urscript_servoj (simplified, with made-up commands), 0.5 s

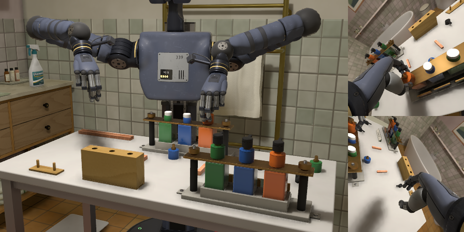R joints 135 64 -124 124 92 -53 29, 471 -211 1043, 0 0 -100, 86 51 0, 39, tips 15 20 124, 24 73 125, 6 74 126, -10 41 66, -22 39 60. L joints 129 51 -126 135 67 -59 78, 447 159 984, -1 1 -100, -98 21 1, 27, tips 16 -26 124, 24 -68 125, 6 -67 124, -10 -41 57, -22 -41 52. Torso joints 644. Base. Camera 1655 211 1277, -96 -13 -24, -13 99 0
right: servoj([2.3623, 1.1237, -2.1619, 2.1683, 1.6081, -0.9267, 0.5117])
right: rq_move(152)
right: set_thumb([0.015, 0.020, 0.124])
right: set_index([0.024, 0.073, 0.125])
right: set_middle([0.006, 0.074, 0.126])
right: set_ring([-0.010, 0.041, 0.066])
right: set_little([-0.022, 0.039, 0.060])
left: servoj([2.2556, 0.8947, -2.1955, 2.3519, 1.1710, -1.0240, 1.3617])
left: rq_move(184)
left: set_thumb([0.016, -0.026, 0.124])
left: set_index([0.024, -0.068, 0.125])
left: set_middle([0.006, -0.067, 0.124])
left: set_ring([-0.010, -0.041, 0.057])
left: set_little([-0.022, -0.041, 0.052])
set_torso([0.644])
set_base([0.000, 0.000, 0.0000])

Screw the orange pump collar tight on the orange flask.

right: servoj([2.3637, 1.1204, -2.1608, 2.1672, 1.6101, -0.9285, 0.5129])
right: set_ring([-0.010, 0.040, 0.066])
right: set_little([-0.021, 0.039, 0.059])
left: servoj([2.1276, 1.0619, -2.0978, 2.1714, 1.7210, -0.7611, 0.0976])
left: rq_move(223)
left: set_thumb([0.016, -0.045, 0.118])
left: set_index([0.022, -0.059, 0.123])
left: set_middle([0.006, -0.060, 0.122])
left: set_ring([-0.010, -0.044, 0.055])
left: set_little([-0.021, -0.041, 0.051])
set_torso([0.643])
set_base([0.000, 0.000, 0.0002])
